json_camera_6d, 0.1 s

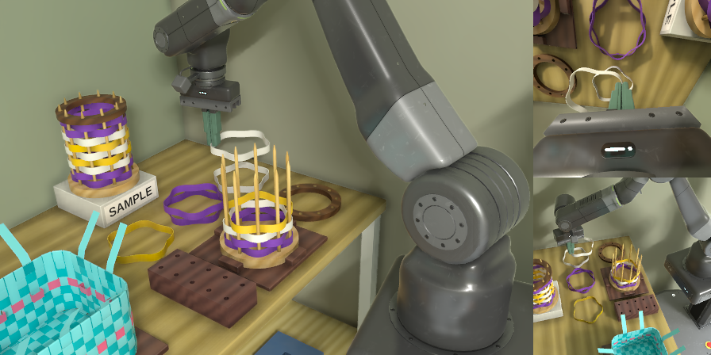R -107 -78 1213, 3 88 47, -91 -17 37, 0. Camera 613, -4 -88 -47
{"arm": {"position": [-0.107, -0.078, 1.213], "rotation": [-0.408, 0.445, -0.797, -0.912, -0.167, 0.374], "gripper": 0.000}}

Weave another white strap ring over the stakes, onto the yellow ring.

{"arm": {"position": [-0.103, -0.104, 1.164], "rotation": [-0.406, 0.443, -0.799, -0.913, -0.164, 0.373], "gripper": 0.000}}
